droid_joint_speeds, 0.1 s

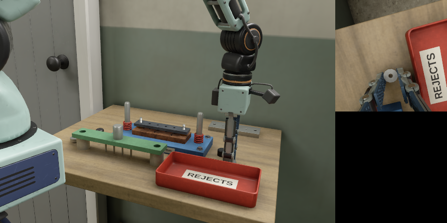R joints 27 39 4 104 -5 37 51, 477 -205 25, 0 -1 -100, -95 -32 0, 26. Torso joints 382. Base. Camera -134 -499 355, 74 59 -31, 63 -77 3

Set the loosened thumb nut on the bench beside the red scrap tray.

[0.00, 0.01, 0.00, 0.00, 0.00, -0.01, -0.01, 1.00, 0.000, 0.000, 0.000, 0.00]
